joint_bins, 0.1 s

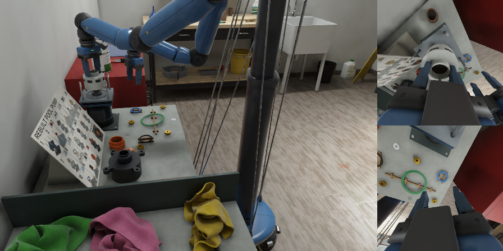R joints -5 8 106 1 -110 -46, 490 -175 193, 8 2 -100, 78 -63 5, 63. L joints -25 50 52 0 -102 -3, 641 -45 271, -1 0 -100, -46 -89 1, 49. Torso joints 768. Base. Camera 49 1148 724, 10 -86 -50, -99 -12 1

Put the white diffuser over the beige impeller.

128 128 128 128 128 128 171 128 128 123 128 134 128 110 128 128 128 128
